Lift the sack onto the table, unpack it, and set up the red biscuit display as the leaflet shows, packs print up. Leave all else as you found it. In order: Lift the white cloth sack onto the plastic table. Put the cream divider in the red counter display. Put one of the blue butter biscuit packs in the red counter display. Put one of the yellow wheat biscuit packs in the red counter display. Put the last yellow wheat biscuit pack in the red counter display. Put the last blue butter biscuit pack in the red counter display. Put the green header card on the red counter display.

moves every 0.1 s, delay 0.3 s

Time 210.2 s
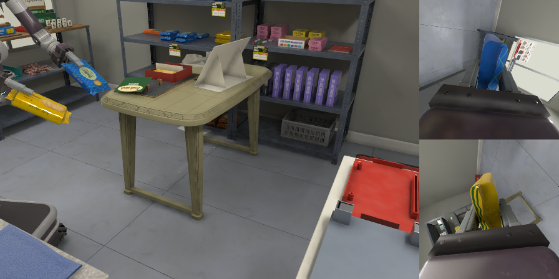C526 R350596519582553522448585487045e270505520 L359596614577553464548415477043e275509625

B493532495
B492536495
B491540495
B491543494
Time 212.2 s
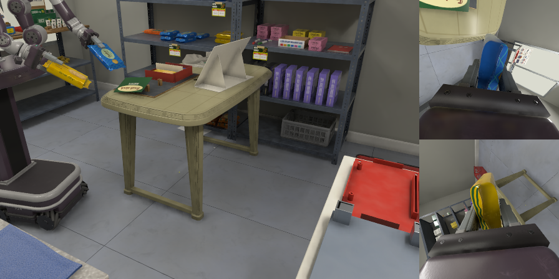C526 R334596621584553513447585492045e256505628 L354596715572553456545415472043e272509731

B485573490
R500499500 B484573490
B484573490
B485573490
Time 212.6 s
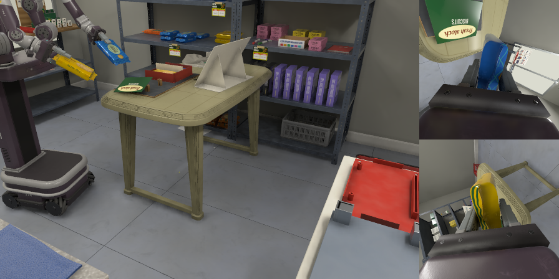C526 R332596652584553510447585494045e254505660 L354596745571553454545415471043e273509763

B485572490
B485571490
B485570490
B486567491
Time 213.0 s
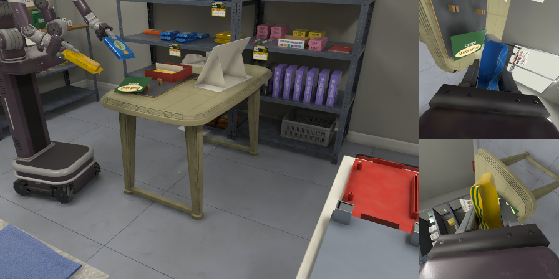C526 R331596681584553508447585495045e253505692 L355596773570553452544415470043e275509795

B486566491
B486565491
B487561492
B487559492
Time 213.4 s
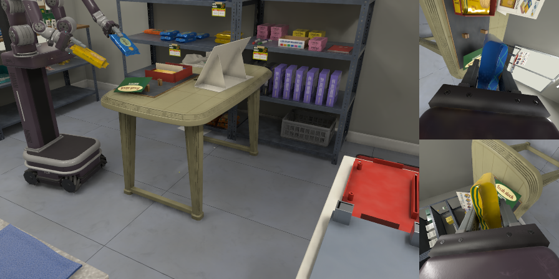C526 R330596709584553505447585497045e252505722 L358596801568553449543415469043e278509824

B488557492
B488554492
B489551493
B490548494
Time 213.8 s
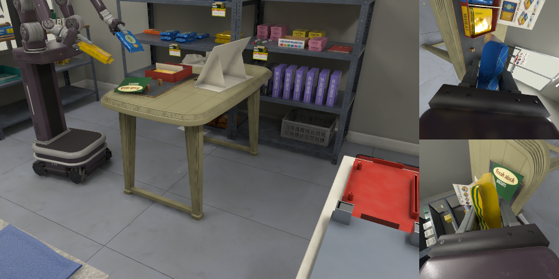C526 R330596734585553503447585498045e253505750 L360596825567553448542415467043e281509851

B490545494
B491541494
B492538495
B493534495
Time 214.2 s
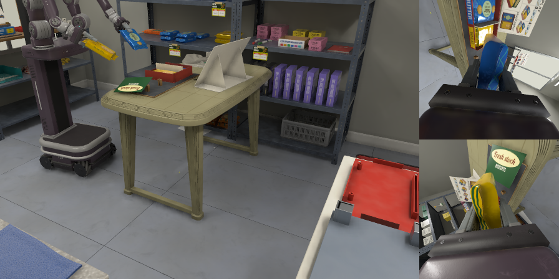C526 R331596755585553501447585499045e254505773 L363596845566553446541415467043e284509873

B493531495
B494527496
B495523497
B496518498
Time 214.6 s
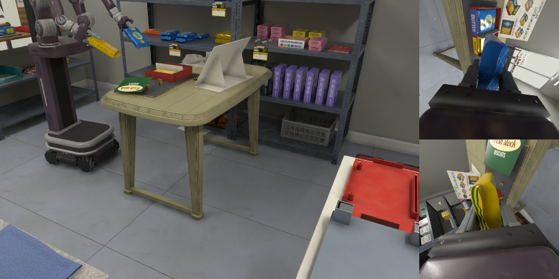C526 R332596769585553500447585500045e255505789 L365596859565553445541415466043e287509890

B497514498
B498510499
B499506499
hold
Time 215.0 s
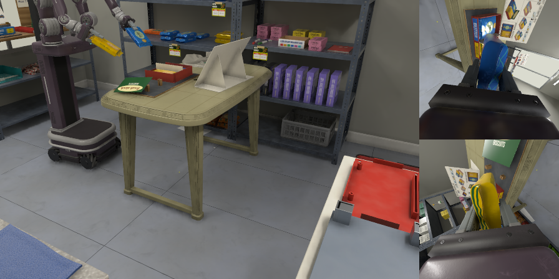C526 R332596778585553499447585501045e256505800 L366596868564553445541415466043e289509900

hold
R500499499 L500499499
R506497501500499500500 L506500498501499499500
R516495504500499502500e502501500 L515501496502499498500e515499497
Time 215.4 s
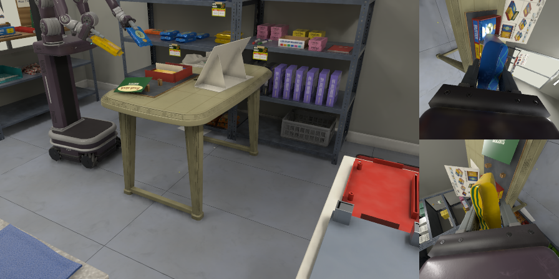C526 R333596780585553499447585501045e256505803 L367596869564553445540415466043e289509903

R531493506499499503500e510500502 L529502492504497497500e527500493
R543491506499500503500e519500501 L542505489507495497500
R550491505497502503500e512501500 L548506486508494496500e533508485
R553492505496505503500e526508504 L549505485507493495500
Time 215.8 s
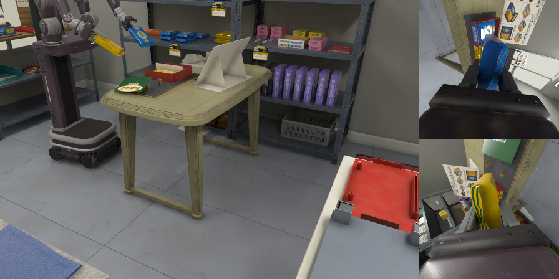C526 R338595781583556500444583500045e257505803 L372596868566554447540416464043e292509902

R554495508497507503500e533509504 L548505482506491496500
R552500512499507503500 L545506480504491498500
R550505517503506504500 L542508476502492500500
R548508522506506505500 L541509472499494502500
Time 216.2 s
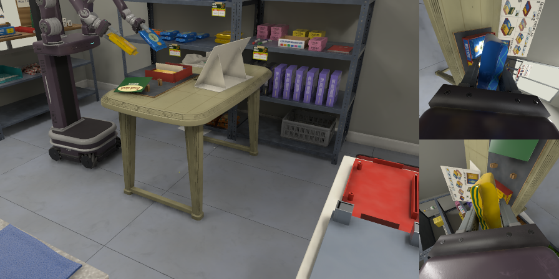C526 R360593783579561492439579500045e267507804 L393600862573556460540418458043e307512896

R546512524507506505500 L539511468496495503500
R544516526507506505500 L536511466494495503500
R543519524505509504500 L534510464492496503500
R543519521502512501500 L530509466492497502500
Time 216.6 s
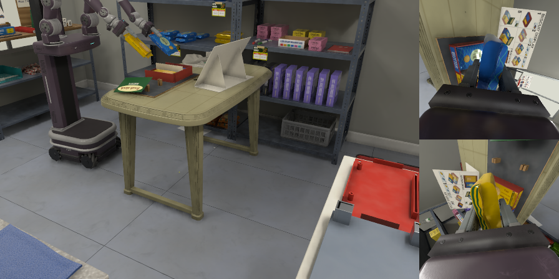C526 R380596789573567488433574508045e283514807 L410604852575559469546421460043e320522887

R544517517498515495500 L521506474493498500500
R542514514494516490500e527559521 L512502483495499499500e507510494
R531507510494513488500e513535512 L505499492e506509495
R519503506496508490500 L501498497
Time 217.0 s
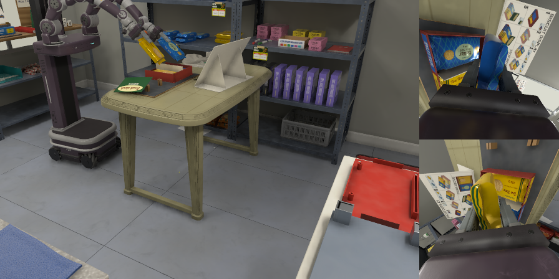C526 R402606801565573481431568524045e299530812 L428611836574560468553420472043e331534878

R508499503498504495500
R501499501
hold
hold
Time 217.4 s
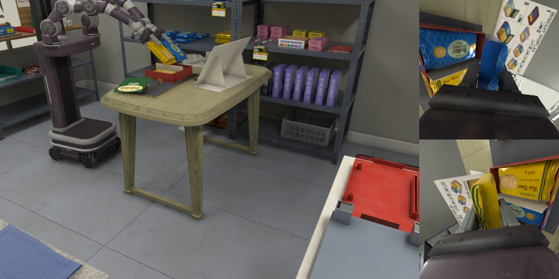C526 R414610804569563465444578529045e309547819 L430611833574558467553419475043e334538876

hold
hold
L498498501
hold
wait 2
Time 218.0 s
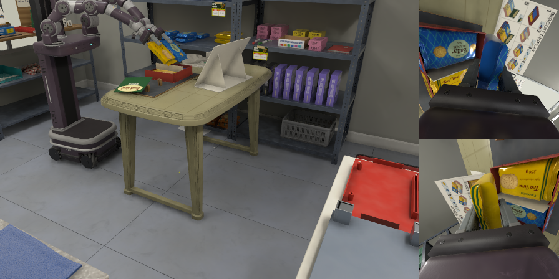C526 R414610804570562465445578530045e309548820 L430611833574558467553419475043e334538876

L498501499499500499500
L498505498499500497500
L498512495498500494500
L498517494497500492500
L498519493497500492500
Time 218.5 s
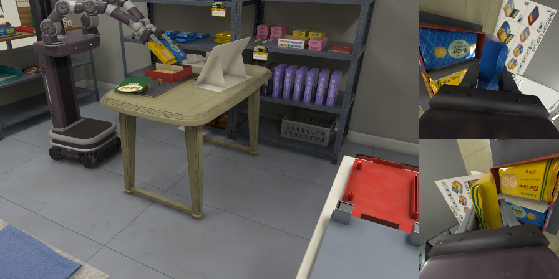C526 R414610804570562465445578530045e309548820 L430612833575557466552418475043e334538876

L497520493497501492500
L497521495496501491500
L498521498495500490500
L498520499496500492500
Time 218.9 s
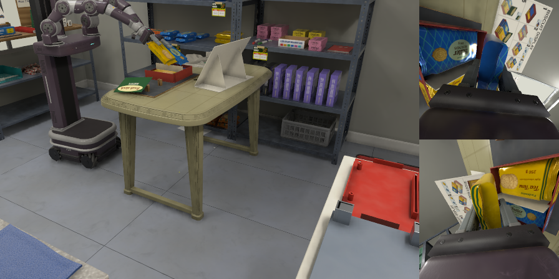C526 R414610804570562465445578530045e309548820 L430620831580548464543412479043e336545874

L498518500497500493500
L499513500498500495500
L499508500499500497531
hold
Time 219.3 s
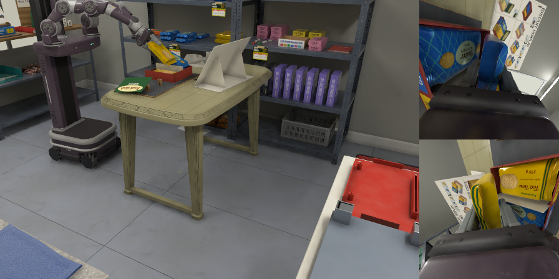C526 R414610804570562465445578530045e309548820 L430630829585535461531406484043e338556872

L498501500500500500500
L499498500
L499499500500500501500
L497499501502500504500
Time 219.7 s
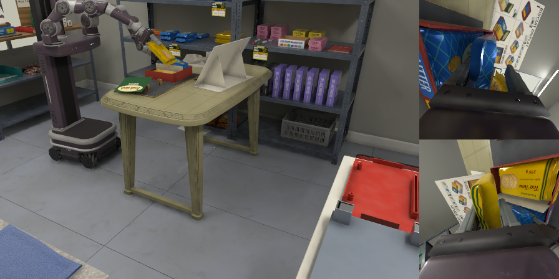C526 R414610804570562465445578530045e309548820 L430633829587531461527405485074e340561871

L495500502505500509500
L492502504509500516500
R498498500 L488504506511500520500
R499501500498500498500 L485504507507500515500
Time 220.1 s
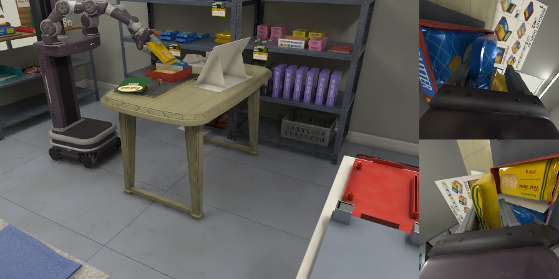C526 R415610804570562465445578530045e309548820 L429634830585536462532407483074e339560871

R500505500497500497500 L484503508503500507500
R500512499495500495500 L483504509
R501517499494500492500 L482503509501500501500
R501521500493499491500 L478501511
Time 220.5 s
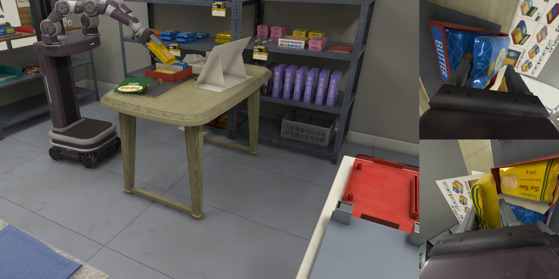C526 R415611804571561464446579528045e309549820 L424636832574558467551418474074e338552872

R501522500493499490500 L474501513500500500483
R500523500493500490500 L474503514499500498500
R499522501494500491500 L477506513497501496460
R499521501495500491500e500530502 L481510512495502494464e498503503
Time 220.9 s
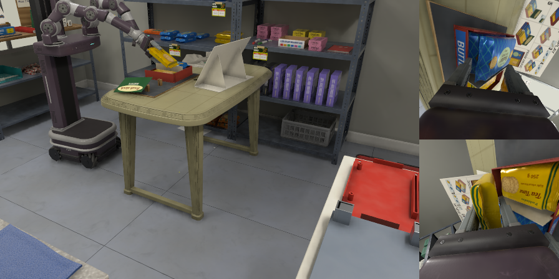C526 R416620804577549459455587520045e308559821 L416637836574559467553419473074e335548873

R499519500496500492500e502513501 L486513510494502492487e504517504
R499514500498500495500 L497511503495501494500
R499509500499500498529 L509507497497500496500
L516502492
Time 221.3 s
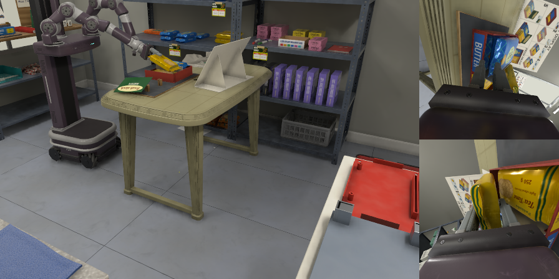C526 R416630804582535456467594513045e307574823 L406640842577552463547415476014e333547875

L516500491
R498500500502500504500e501498499 L509499494
R497502501505500509500
R495503501508500516500 L496497501
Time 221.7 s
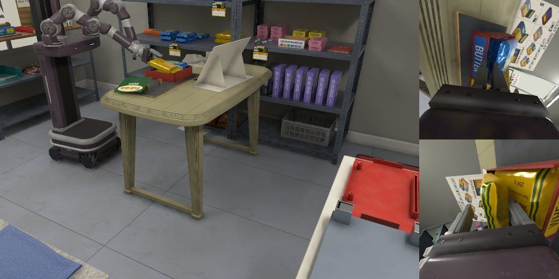C526 R416633804583532455470595512074e309578823 L411643840579547461542412479014e336554875

R494503502510500520500 L492496503
R494501502507500514500
L497498501
R498498500501500501500
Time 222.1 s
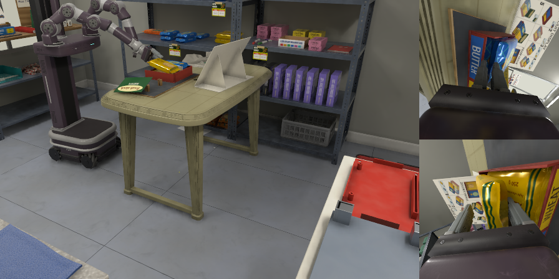C526 R415635804578546458458589518074e310572822 L412643840579547461542412479014e336554875

hold
R499499500
R498500501 L498497501
R493501503501500501500 L491488504
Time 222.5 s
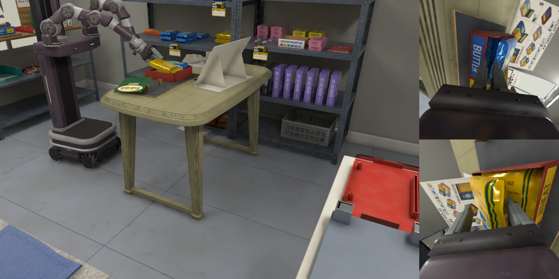C526 R414635805572558461447582523074e313565822 L411643840579547461542412479014e336553875

R487502506501500502500 L483478509499500501500
R483502508 L478472514496496506500
R481503509 L476472518492491513500
R477502510 L474474521487485519500
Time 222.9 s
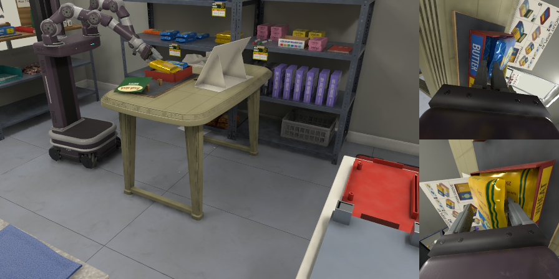C526 R413636806571559461446581524074e313565822 L408640841579547461542412479014e335551876

R474501512500500500484 L472478524485481522500
R474502512500500498500 L470479526484479522500
R475506511499500496460 L469480527484477522540
R478509508498500492463 L468480527485475521540
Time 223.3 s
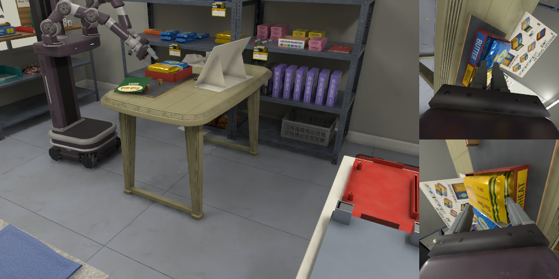C526 R404637810571559462446581524074e308562824 L398628850574557466561421501014e326535881

R483511504498500490485 L467480527486475520540
R495509499498499492500 L465480527486474519524
R507506494499499495500 L464481528486472518500
R515503491 L464481527486471517500
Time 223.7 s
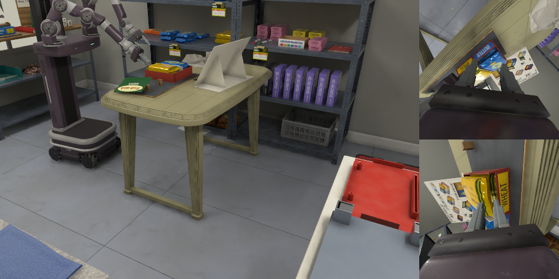C526 R394640814576552461453585523013e300562826 L384620861565572475574447541059e314521888

R517500490 L463482526486471516500
R511499493 L462483526487471515500
R502499498 L464484525489472513500
R495497502 L473488519492479510500
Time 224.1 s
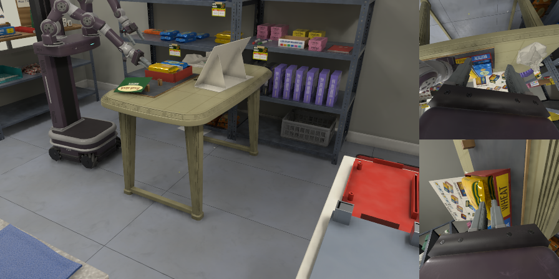C526 R398643812579547461458588521013e300569826 L368611873555582482558478578074e298510895

R491494504 L483493512496486506500
R486486507 L491497506498493503500
R480479507501501501500
R472476497505506505500
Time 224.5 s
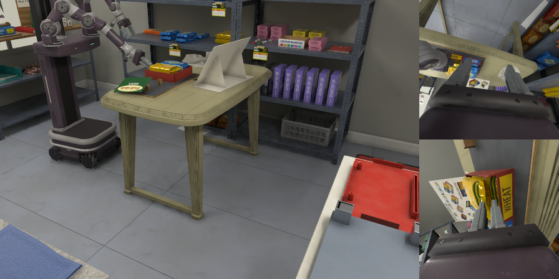C526 R398642811579547461458588521013e301570825 L355606881546588487529499596074e284504900

R465477485510511510500
R456481474515516514500
R449485469520520515504
R446485469523522513500
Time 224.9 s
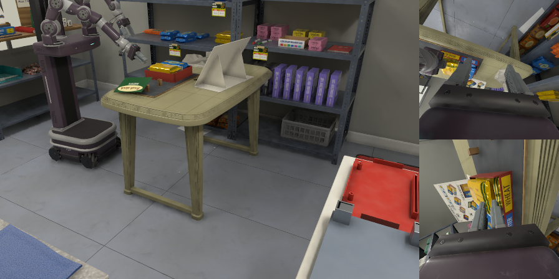C526 R388633812575553459455585528013e295559825 L354605882545588488526500597074e282504901

R445484472524523510540
R444482475524524507540 L499499501500499500500
R443480477525525504526
R445480479524526500500
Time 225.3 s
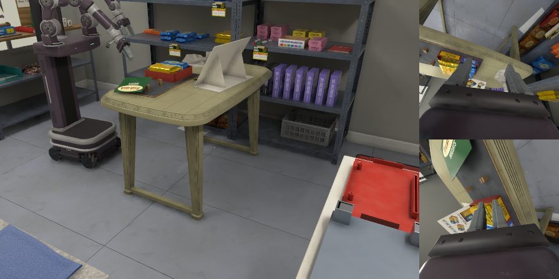C526 R367626799551577461454563563032e287538819 L354605882545588488526500597074e282504901

R447479481522527497500
R448478481520528495500
R450478482518529492500
R453480482515530491500
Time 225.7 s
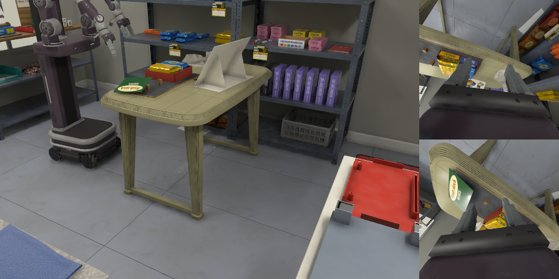C526 R344618789537589475483533593057e274520811 L354605882545588488525500597074e282504901

R456481483512528491500e476493503 Le508492498
R467485487508521493500
R479491490504514495500
R489496494501508498500
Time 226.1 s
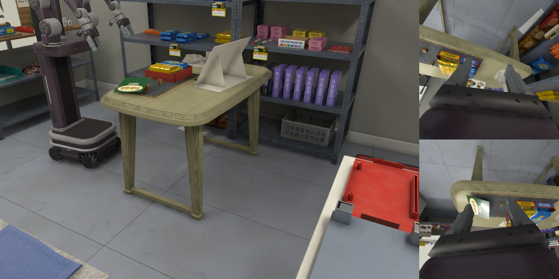C526 R323609782540590482527508596073e255510810 L354605882545588488525500597074e282504901

hold
hold
L500499500
hold
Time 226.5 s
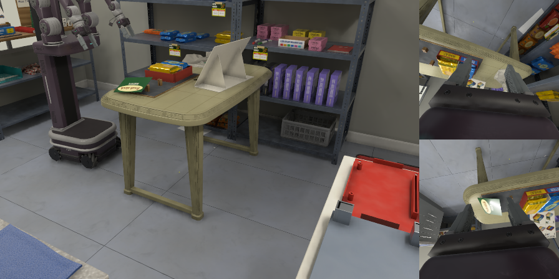C526 R316605778542588479544500590073e247505812 L354605882545588488525500597074e284502900

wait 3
L500500500
R500500501
L500500501
hold
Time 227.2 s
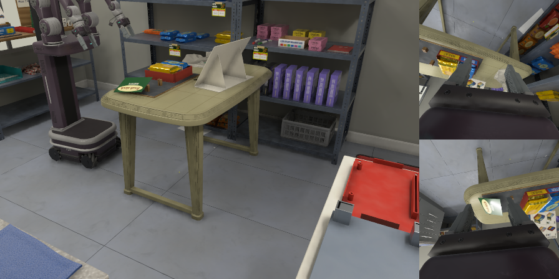C526 R315605778542588479544501590073e247505812 L354605882545588488525500597074e284502900

R500499500
hold
R502501499501502498500
R507503496502505496500e511498494 Le500501500
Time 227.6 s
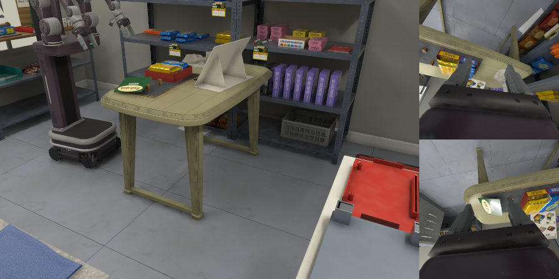C526 R315606778542588479544501590073e247505812 L354605882545588488525500597074e284502900

R513507494503509493500
R518510492504513490500e521504489
R521511491505515488500e525505487
R524513489507517485500
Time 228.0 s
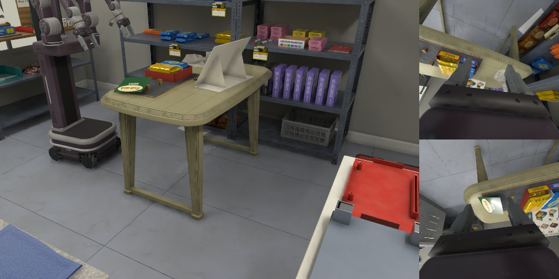C526 R317606777544587479547498588073e250504811 L354605882545588488525500597074e284502900

R528515488509519481488
R530517489512521479500
R529517489514520478475
R528517490515519477500
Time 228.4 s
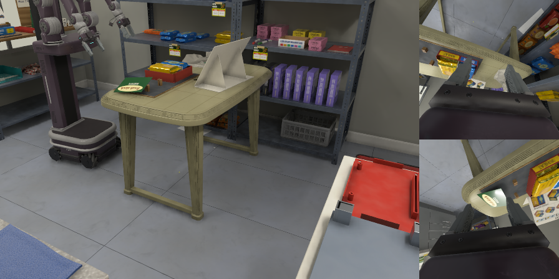C526 R328612773554580474566478572068e261507805 L354605882545588488525500597074e285501900

R526517492516518477500
R524516493517516477500
R523516493517514476500
R521516494518513476500
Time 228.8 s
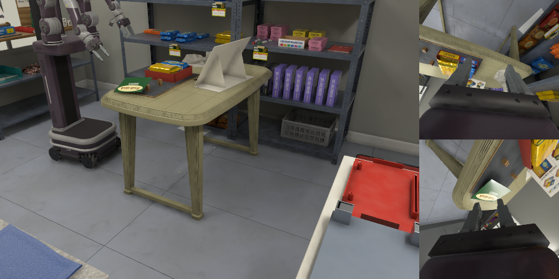C526 R341620768569566471571444542036e275516798 L354605882545588488525500597074e284501900

R519515495519512476500
R517514496519509475500
R516514497520508475500
R514513498520506475500
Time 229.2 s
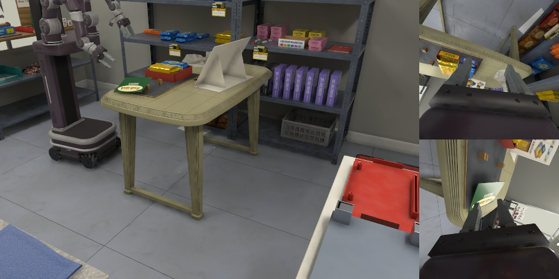C526 R351628765582548470553415508036e287531791 L354605882545588488525500597074e284501900

R512512499519505475500
R508509499515503480500
R505506500510502486500
R502502500505501492500
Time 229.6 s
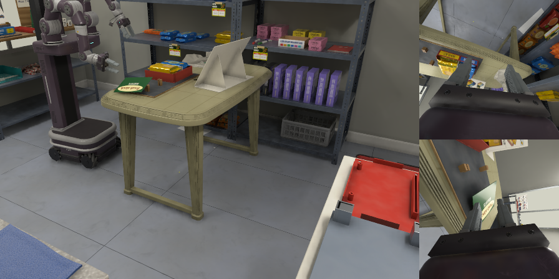C526 R358634764592526471519405476036e295548786 L354605882545588488525500597074e284501900

hold
hold
hold
R500503500
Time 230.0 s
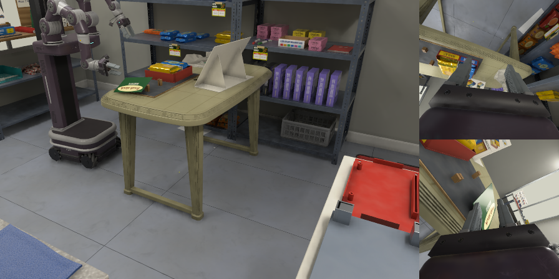C526 R360637763595513471502407463036e298560784 L354605882545588488525500597074e284501900

R501508500
R502514500
R502519500
R503520499500501500500
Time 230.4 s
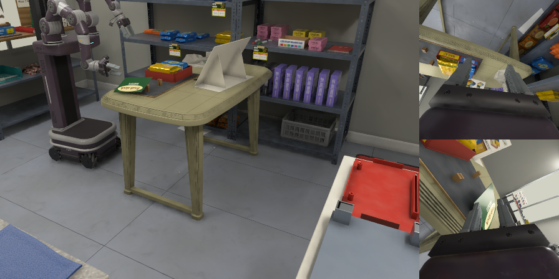C526 R360638763595513471502407464036e298561784 L354605882545588488525500597074e285501900

R505516498
R509509497
R511503495
R512499495
